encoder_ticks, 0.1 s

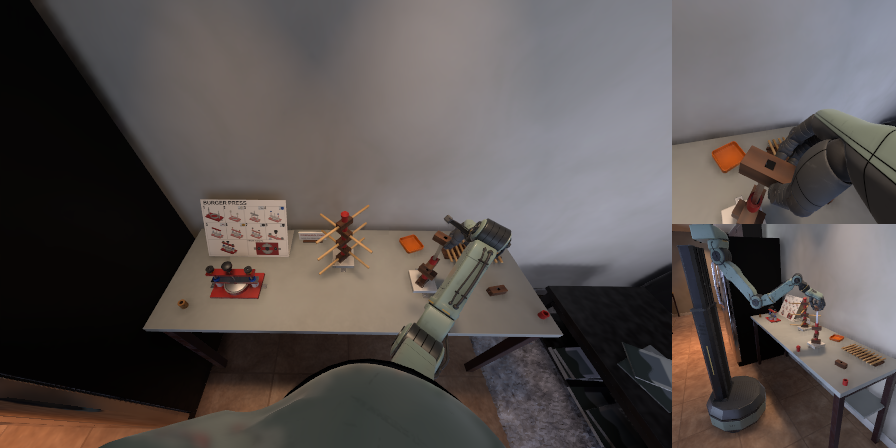R joints 19 33 90 12 -83 12, 758 -153 325, 13 27 -95, 92 -38 2, 26, tips 19 34 149, 31 79 150, 8 80 150, -14 52 67. Torso joints 766. Base. Head 23 46. Camera 104 31 968, 64 27 -72, 39 -92 0
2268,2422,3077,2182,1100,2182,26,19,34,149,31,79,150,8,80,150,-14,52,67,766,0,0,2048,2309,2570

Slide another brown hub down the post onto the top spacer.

2267,2415,3070,2182,1113,2179,11,21,54,143,30,69,147,7,69,146,-14,52,67,766,0,0,2048,2310,2570
